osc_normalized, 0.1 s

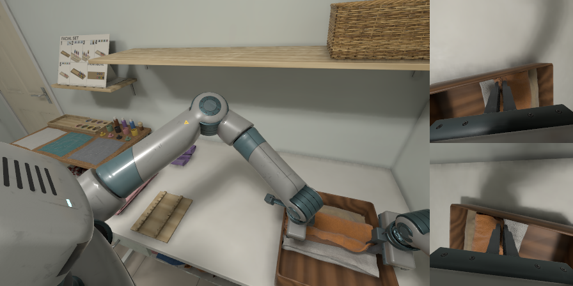R 718 -269 875, 34 17 -92, -83 -40 -38, 8. L 612 -58 877, 34 16 -93, 83 40 38, 8. Base. Camera 145 -215 1533, 55 63 -54, 73 -69 -7

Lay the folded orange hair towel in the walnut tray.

[-0.017, -0.010, -0.008, 0.005, -0.016, -0.001, 0.92, -0.022, -0.008, -0.013, 0.002, -0.007, -0.003, 0.92, 0.000, 0.000, 0.000]
